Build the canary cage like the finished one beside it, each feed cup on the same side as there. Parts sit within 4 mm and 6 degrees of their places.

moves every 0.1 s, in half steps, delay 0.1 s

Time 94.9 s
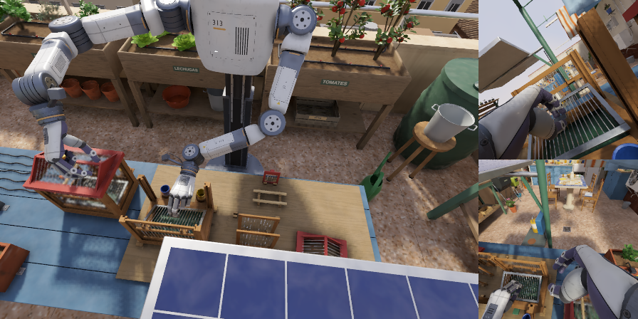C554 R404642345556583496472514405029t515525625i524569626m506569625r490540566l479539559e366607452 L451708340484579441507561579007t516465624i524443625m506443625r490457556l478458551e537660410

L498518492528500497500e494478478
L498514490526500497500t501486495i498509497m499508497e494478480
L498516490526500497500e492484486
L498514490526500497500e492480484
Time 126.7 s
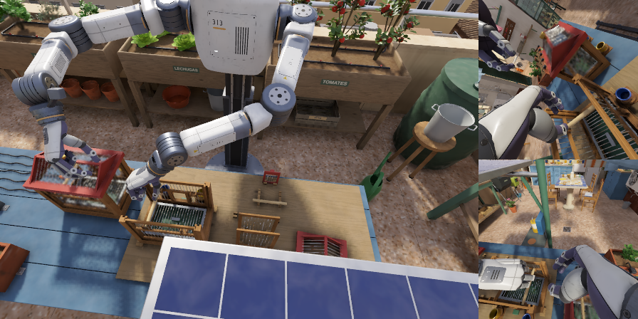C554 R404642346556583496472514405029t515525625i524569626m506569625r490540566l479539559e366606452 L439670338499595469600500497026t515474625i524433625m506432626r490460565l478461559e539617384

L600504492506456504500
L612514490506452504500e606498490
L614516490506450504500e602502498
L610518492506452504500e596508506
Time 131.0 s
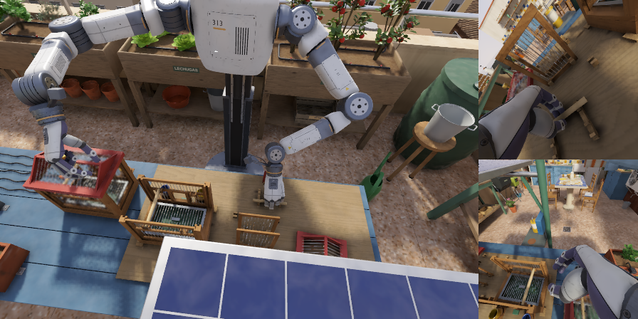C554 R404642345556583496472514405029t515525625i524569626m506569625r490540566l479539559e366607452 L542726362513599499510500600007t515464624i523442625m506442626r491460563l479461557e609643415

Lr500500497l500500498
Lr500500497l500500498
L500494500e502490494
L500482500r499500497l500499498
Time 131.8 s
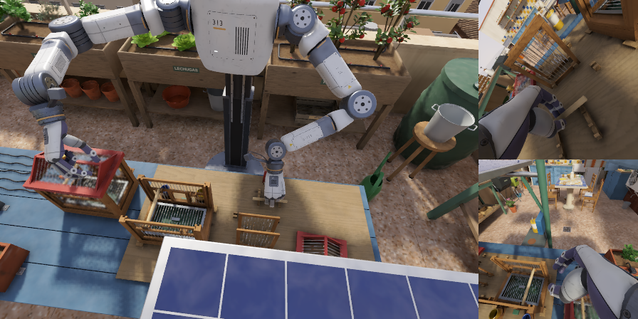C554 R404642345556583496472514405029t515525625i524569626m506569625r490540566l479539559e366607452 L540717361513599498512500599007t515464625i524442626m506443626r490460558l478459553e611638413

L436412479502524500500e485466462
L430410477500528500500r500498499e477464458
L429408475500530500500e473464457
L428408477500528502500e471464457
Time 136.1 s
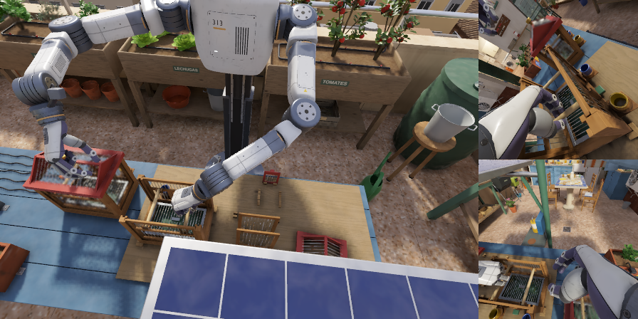C554 R404642345556583496472514405029t515525625i524569626m506569625r490540566l479539559e366607452 L466692335499599484600500490007t515464624i524442625m506442626r490457556l478459551e554631387

L500502500
hold
hold
hold
R512496494502500502500t500504499i500497499m500499499 Lt501492498i499503499m500504498
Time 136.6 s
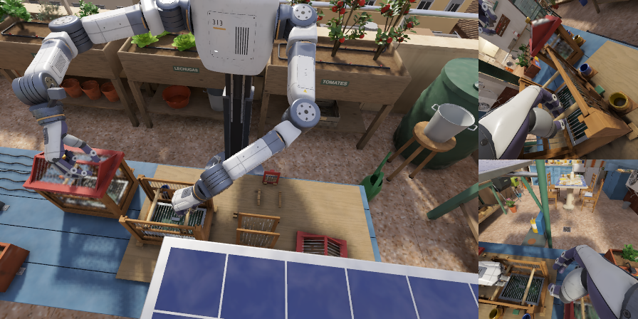C554 R404642346556583496472514405029t515525625i524569626m506569625r490540566l479539559e366607452 L466692335499599484600500490007t515465624i524443625m506443626r490457556l478459551e554631387

R528492489502498504500t500509498i500495499m500497499r500500499l500500499 Lt501500500i500501500m500501500
R556486477500496508500t500503500i500498500m500499500r499500500l500499500 Lt500502500i500498500m500498500
R579480468500496512500t500506499i500497500m500497500r500500499l500500499 Lt500504500i500496500m500496500
R597476462500494514500t500497501i500501500m500499501r500500501l500500501 Lt500508500i500490500m500489500r500501502l500501501
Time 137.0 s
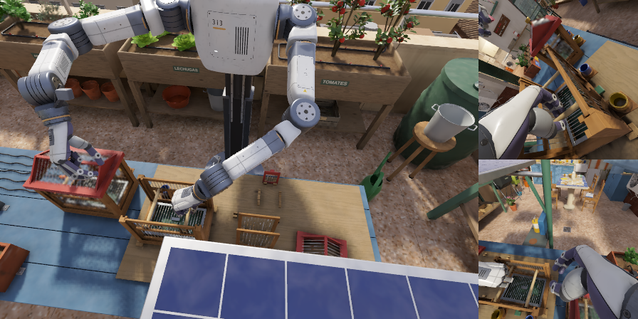C554 R414640342552586497473513405020t515531624i524565625m506567625r490540565l479539559e369606445 L466692335499599484600500490012t515467625i524440625m506440626r490457556l478459551e554631387

R603472460500494514500i500501500 L502498498i500492500m500491499r500504503l501503503
R605474460500494514500e544482425 L500484500i500496500m500495499r500502506l501502505
R603472460500496514500e550474423 L500466500t500501499r500501504
R601474460500496514500 L500446500r500500503l500500502e514470488
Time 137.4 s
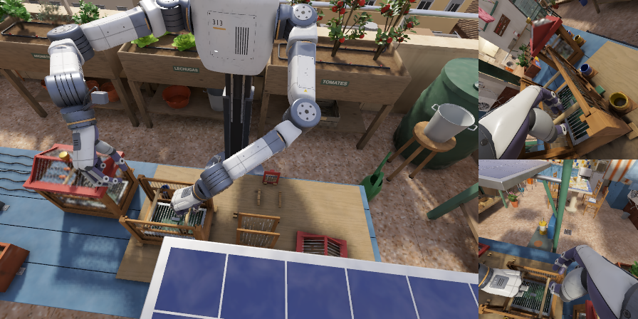C554 R434635334543590499476511404022t515529624i524566625m506566625r490540566l479539560e378603430 L466689335499599484600500490026t515474625i524433625m506432625r490460561l479461556e555630386

R603474462500494516500 L502430500500498500500m500501500r500500502l500500502
R603476462500494514500 L506412500r500500502
R601484466500494514500 L516410498500496502500t500502500i500498500m500499500r500500502l500500502
R599496472500496514500 L542428497500488506500r500500502
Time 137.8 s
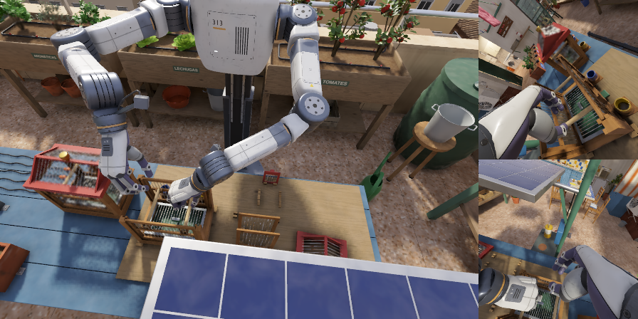C554 R454630326534594501479508403023t515528624i524566625m506566625r490540566l479539560e392598415 L468673335498599483600500492027t515474624i524433625m506432625r490460564l478461558e560622384

R596512480500496514500 L572456494500480510500r500500502l500500502e592484504
R594532490500496512500 L598480490498472514500
R592548498500494512500e561508463 L612490488498468516500
R588562504498494512500e557510469 L616500490498468516500
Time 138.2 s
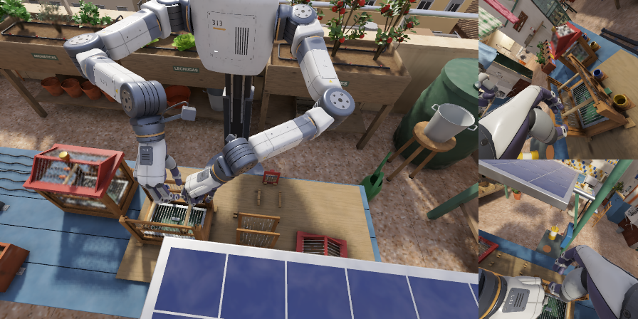C554 R473636324525597502481507402023t515528624i524566625m506566625r490540566l479539560e406598405 L485667333493598481599509510029t515476624i524431625m507431625r490460565l478461560e581621387

R584568508498496512500 L614500490496468516500
R584572510500496512500 L614500490496468516500
R584570510500496510500 L616498488498468516500
R588572510500496510500 L618500488498468516500e593496564
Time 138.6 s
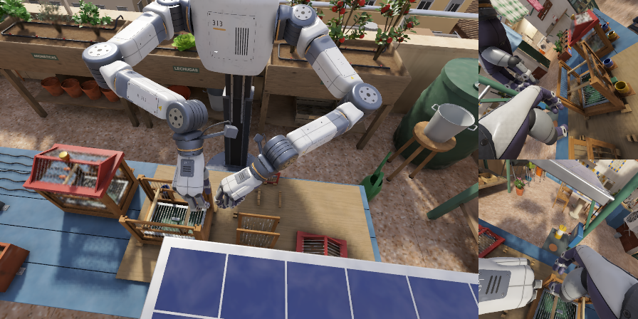C554 R490650326517599502484504401023t515528624i524566625m506566625r490540566l479539560e419603400 L508667331487596476593520531029t515476624i524431625m507431625r490460565l478461560e603623398

R586572508500496512500 L616502490498466516500e585492566
R586572510500496512500 L614500490496466516500e577488566
R584572510500496512500 L614500490496468516500
R586572510500496510500 L616500488496468516500
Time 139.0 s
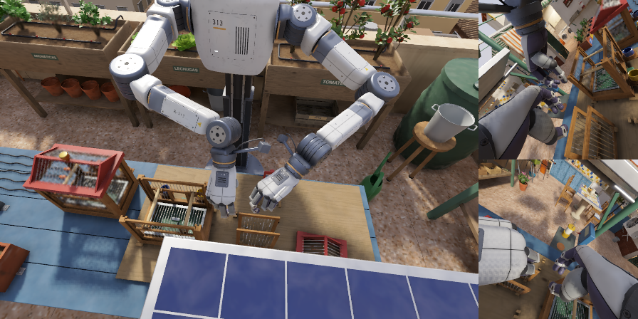C554 R507665328509600502487503401023t515528624i524566625m506566625r490540566l479539560e436608397 L532667329482594470580531551029t515476624i524431625m506431625r490460565l478461560e619621411

R584568508500496510500e592548504 L614500488498468518500
R576564508500496510500e592548508 L616500488498466516500
R562552507498496510500 L614498490498468516500
R544536505 L614500490496468516500
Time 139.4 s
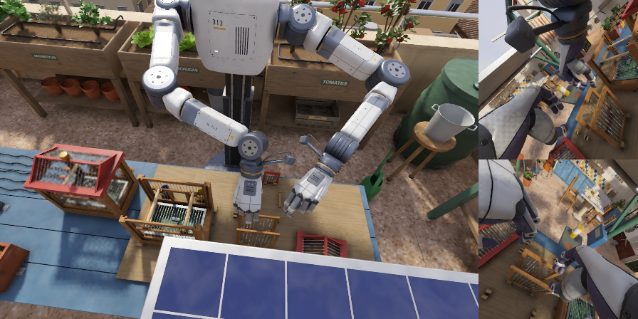C554 R522678329501600502489502401023t515528624i524566625m506566625r490540566l479539560e454617398 L555666327479591464562541566029t515476624i524431625m506431625r490460565l478461560e629617424

R528522505 L612500490496468516500
R512510502500500502500 L600500490496470514500
R502504500 L588500492498474512500
L562500493498482508500
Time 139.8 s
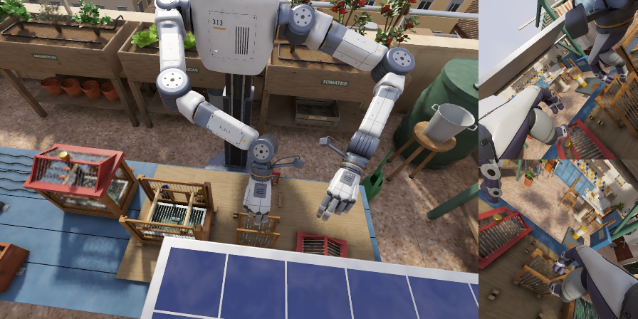C554 R526680330500600502490502401023t515528624i524566625m506566625r490540566l479539560e459618399 L576666325478587457543549576029t515476624i524431625m506431625r490460565l478461560e635614434

L540500495500488504500
L518502498500494502500
hold
L500500500
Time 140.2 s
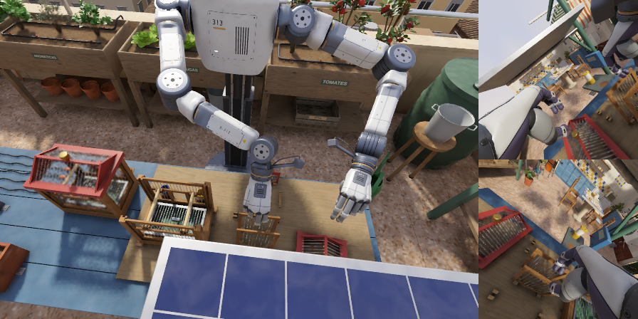C554 R526681330500600502490502401023t515528624i524566625m506566625r490540566l479539560e459618399 L581666325478587455537550578029t515476624i524431625m506431625r490460565l478461560e636614436

hold
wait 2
R500514502498500500500
R502528504e500530510
R502538506498500500500
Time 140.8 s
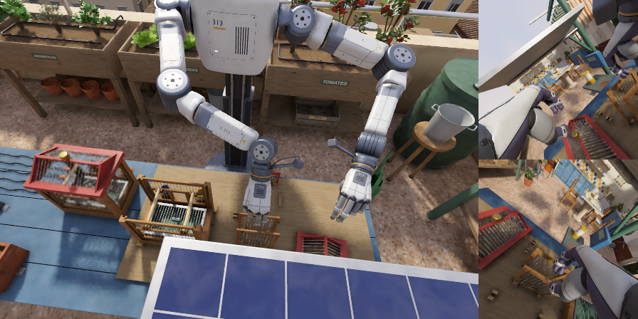C554 R526683330500600501490501401023t515528624i524566625m506566625r490540566l479539560e459621399 L581666325478587455538550578029t515476624i524431625m506431625r490460565l478461560e635614436

R502538504496500500500t500505500i500496500m500495500
R500530502
R500522502t500505500i500495500m500495500
R500510500t500505500i500495500m500495500
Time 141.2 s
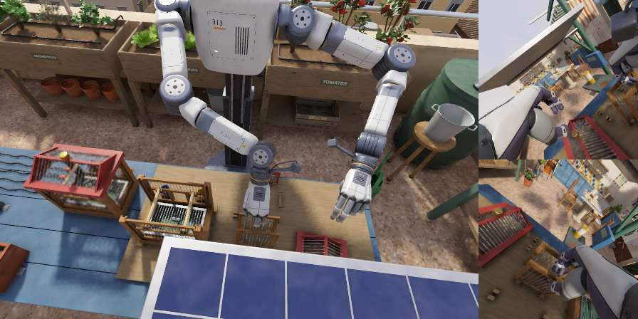C554 R526689331500600499490499401013t515533624i524561625m506561625r490540566l479539560e459625401 L581666325479587455538550578029t515476624i524431625m506431625r490460565l478461560e635614436

Rt500504500i500495500m500495500
Rt500505500i500495500m500494500
Rt500505500i500495500m500494500
Rt499500500i500495500m500499500
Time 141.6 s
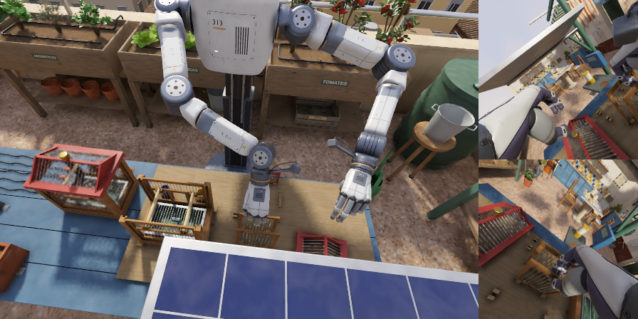C554 R526690331500600499490499401004t515537625i524556626m506555626r490540566l479539560e460625401 L581666325479587455538550578029t515476624i524431625m506431625r490460565l478461560e635614436

Rt500504499i500499500m500498499
Rt501511496i499497498m500495497r500500498l500500499
Rt502517494i498495497m499493496r500500497l501500497
Rt502517494i498493497m499492496r500500497
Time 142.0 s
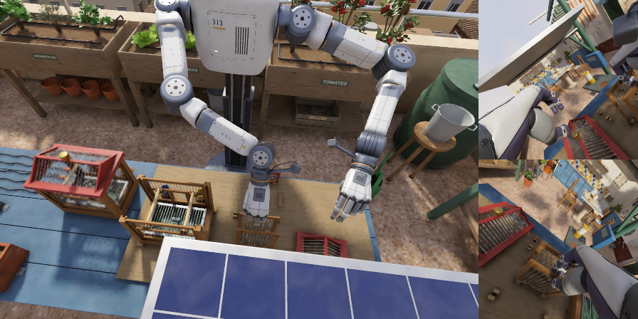C554 R526690331500600499490499401002t515538624i524555625m507555626r490540565l479539558e460625401 L581666325478587455538550578029t515476624i524431625m506431625r490460565l478461560e635614436

Rr500500497l501501497
Rr500500497
R500496500r500500497l500500498
R500488500r500500497l500500498
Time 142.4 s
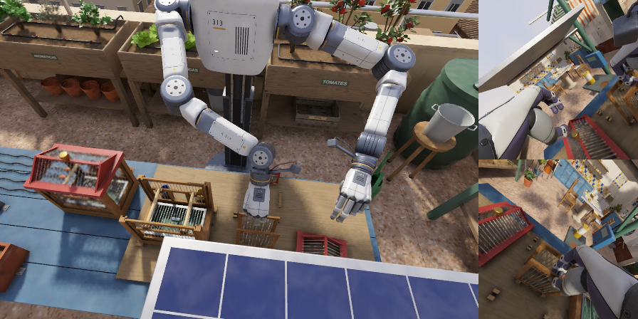C554 R526690331500600499490499401001t515539624i523555625m506555626r490540561l479540555e460625401 L581666325478587455538550578029t515476624i524431625m506431625r490460565l478461560e635614436

R500474500
R498458500500498500500r500501497l500501498
R488440502502494502500 L494500496502500500500t500499500m500501500
R472428503504486504500 L484502490504498498500t501494499i500502499m500503499r500500499l501500499
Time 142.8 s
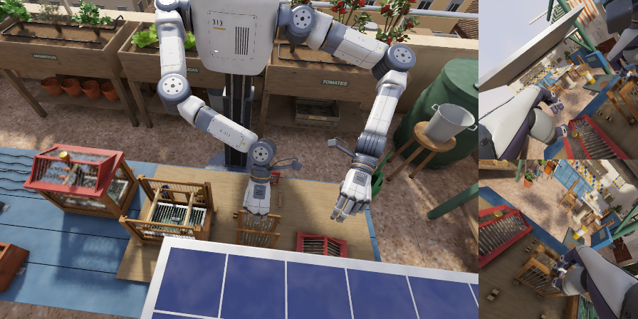C554 R525682331499600499492499400001t515539624i523555625m506555626r490541558l479541553e457622400 L581666324478587455538550578029t515476624i524431625m506431625r490460565l478461560e635614435

R452416503506476504500t501516494i499492497r499501499l500501498e426452482 L464508479508494494500t500499500i499500500m500501500r500500501l501500500
R440410503508470506500 L443514467512490490500t500495499i500502500m500502499r500500499l500500499
R434406505508466506500 L425516454514486488500t500500501i500502501m500501501r500500501l500500501
R434406507508466506500r500501499 L413516444516484486500t500498500i500501500m500501500l500499500
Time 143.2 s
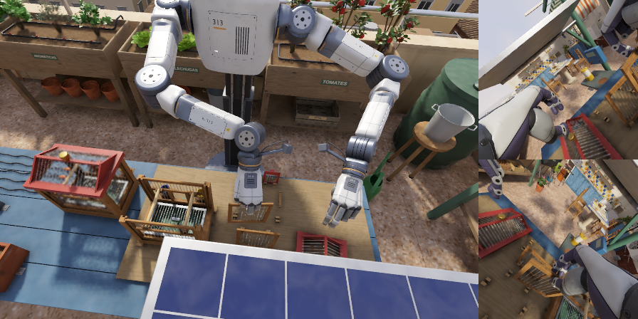C554 R514664332495600503511503401001t515539624i524555625m506555626r490542557l478542551e441612397 L571669318486591461535541584023t515471624i524433625m506434625r490460565l479461559e629624427

R434406505508466508500 L407518446518482484500t500501501i500501500m500500501l500500501
R436404505510466508500e434444507 L403520454520482482500t500496499i500502499m500502499r499500500l500500499
R436406507510466508500 L403522470522482482500t500501500i500499500m500499500l501500500
R436404507508466506500 L400522484522482482500i500500501m500500501l501500500e404520422
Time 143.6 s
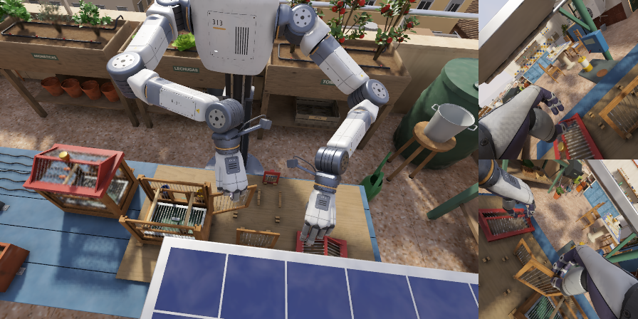C554 R501645333489599507533510406001t515539624i524555625m506555626r490542556l478542551e428602397 L553673309500597474528525593020t515470624i523435625m506435625r490460566l479461559e611634410

R436408507508466506500 L400524502522480482500t500502501i500500501m500499501e405514432
R434410507508468506500 L400524518522480480500
R434422507508466508500 L405524528522482482500
R432440507508464508500 L417522530520484484500
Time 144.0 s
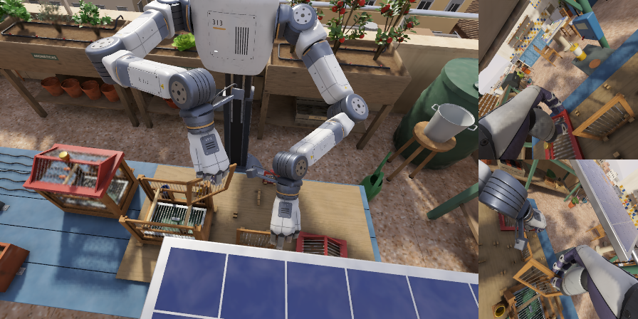C554 R487627334482598508554517417001t515539624i524555625m506555626r490542556l478542551e419594400 L533678312514599491517507598023t515472625i523434626m506434626r490460566l479461559e592637398

R430462507508462508500 L438516523516486488500
R426484508510462508500 L458512515510492492500
R422504508510460510500 L478506508506496496500
R422520508510460510500e464510517 L492504504502498498500
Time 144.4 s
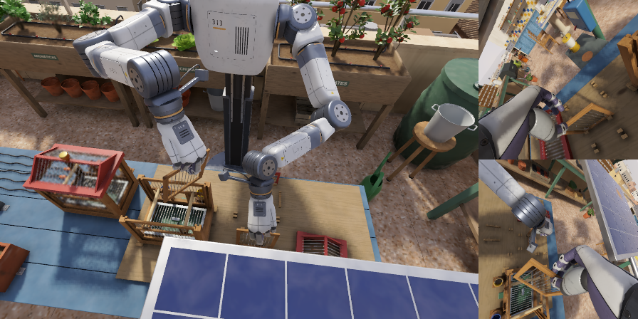C554 R472623336474596508572525436001t515539624i524555625m506555626r490542556l478542551e412593403 L523681316520598500510498599023t515472625i523434626m506434626r490460566l479461559e581638394

R422526508510458510500e464510517 Le498496496
R420530508510458508500e468512515
R420528508510458508500e470514517
R420532510510458510500e474512515
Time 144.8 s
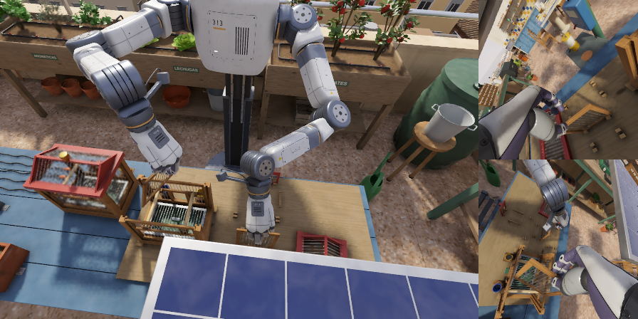C554 R456629337467594505586533461001t515539624i524555625m506555626r490542556l478542551e405595406 L523681316521598500510498599023t515472625i523434626m506434626r490460566l479461559e581638393

R426526510508460510500
R432522507508466508500 L500498500
R448518507506472506500
R464512505504482504500
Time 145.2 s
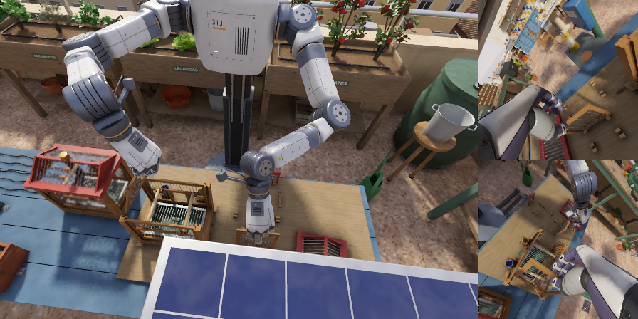C554 R441633339461592501591539485001t515539624i524555625m506555626r490542556l478542551e401597408 L523681316521598500510498599023t515472625i523434626m506434626r490460566l479461559e581637393

R482506504502490502500
R494502500502496502500
hold
hold
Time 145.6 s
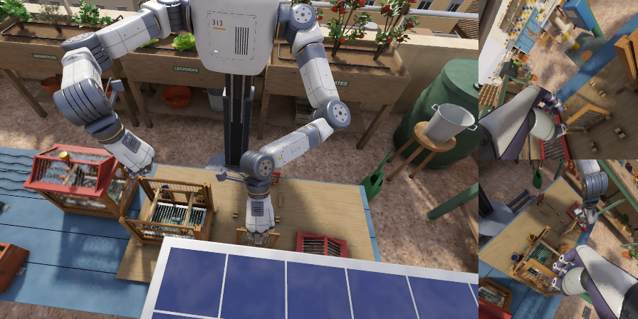C554 R439634339459591500591540489001t515539624i524555625m506555626r490542556l478542551e401597408 L523681316521598500510498599023t515472625i523434626m506434626r490460566l479461559e581637393

R500500500
hold
hold
R500508500
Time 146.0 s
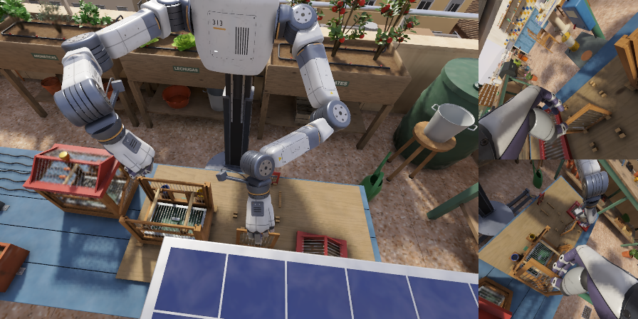C554 R439634339459591500591541489001t515539624i524555625m506555626r490542556l478542551e401597408 L523681316521598500510498599023t515472625i523434626m506434626r490460566l479461559e581637393

R502516502
R502522502498498502500
R500520502
R500516504
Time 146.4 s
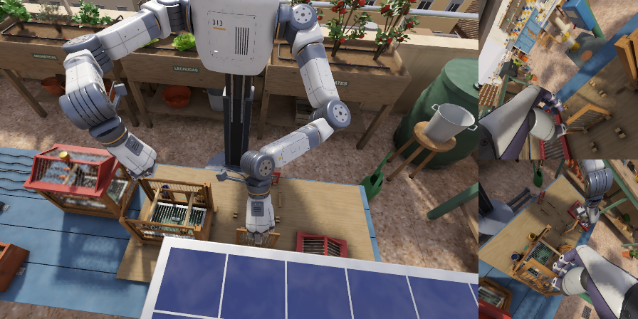C554 R439638339458591499591541490001t515539624i524555625m506555626r490542556l478542551e400599409 L523681316521598500510498599023t515472625i523434626m506434626r490460566l479461559e581637393

R500508504498500500500
R502504502
R502502500498502500500
R504502500
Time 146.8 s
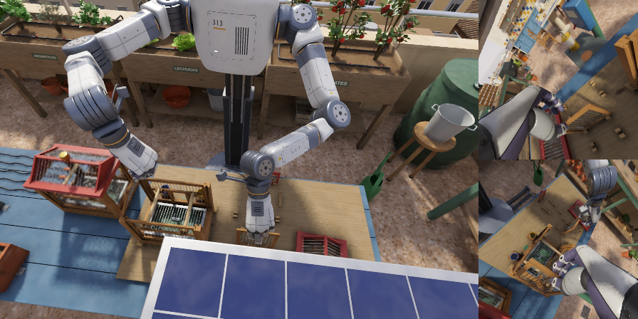C554 R439639340459591498591541489001t515539624i524555625m506555626r490542556l478542551e399600409 L523681316521598500510498599023t515472625i523434626m506434626r490460566l479461559e581637393

R504502500498502500500t502516494i497492497r500501500
R504500500498502500500
R502500500500502500500
hold
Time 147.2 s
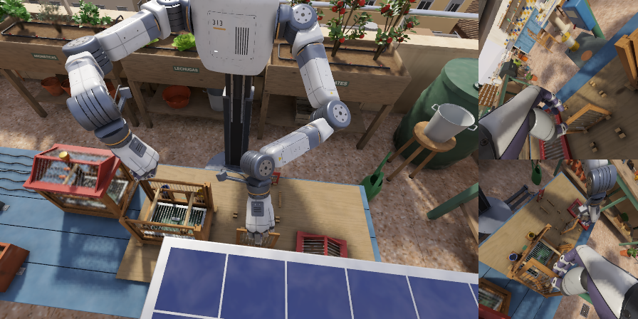C554 R440639340458591498590541487001t515539624i523555625m506555626r490543556l478542551e399601409 L523681316521598500510498599023t515472625i523434626m506434626r490460566l479461559e581637393

R500500502502500500500
R500500500502500500500
R500502498504500500500
R500502496504500500500
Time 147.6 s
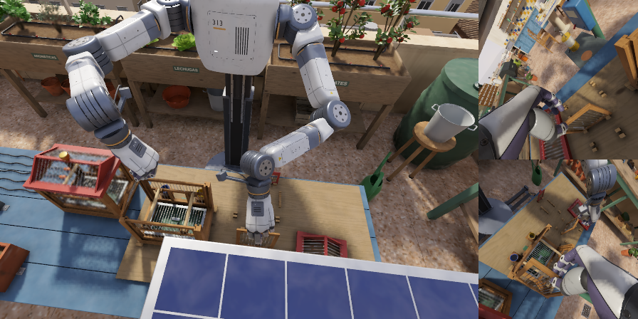C554 R440640340459591500590541488001t515539624i523555625m506555626r490543556l478542551e400601409 L523681316521598500510498599023t515472625i523434626m506434626r490460566l479461559e581637393

R498502494504500500500
R498502494504500498500
R502502496504498498500
R504502498502496500500
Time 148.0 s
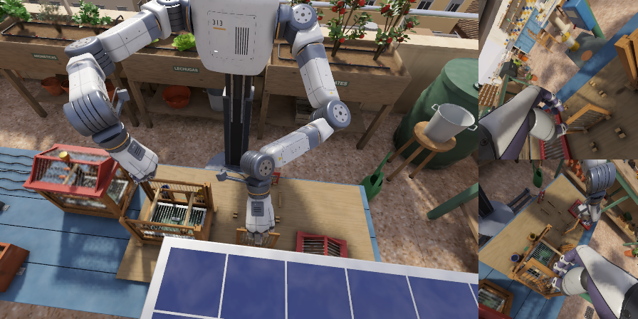C554 R440640339459591502591541490001t515539624i523555625m506555626r490543556l478542551e402601408 L523681316521598500510498599023t515472625i523434626m506434626r490460566l479461559e581637393

R504500500502494500500
R502500502502494500500
R500498502500494498500
R490496502498496492500
